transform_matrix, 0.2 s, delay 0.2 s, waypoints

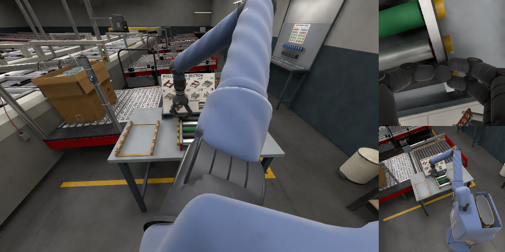R 368 -887 97, 0 2 -100, 100 1 0, 18, tips 0 -22 157, 15 18 159, -15 18 158. Base. Head -74 37. Camera 76 -96 653, 22 -77 -60, -96 -28 0
matrix: -0.010 1.000 -0.002 0.368 1.000 0.010 0.017 -0.887 0.017 -0.002 -1.000 0.097; gripper: 0.018; thumb: 0.000 -0.022 0.157; index: 0.015 0.018 0.159; middle: -0.015 0.018 0.158
base: 0.000 0.000 0.000
head: -1.288 0.640

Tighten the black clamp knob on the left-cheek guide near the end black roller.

matrix: 0.270 0.963 -0.006 0.371 0.963 -0.270 0.013 -0.882 0.011 -0.009 -1.000 0.095; gripper: 0.003; thumb: 0.000 -0.006 0.149; index: 0.015 0.006 0.152; middle: -0.015 0.007 0.153
base: 0.000 0.000 0.001
head: -1.275 0.642
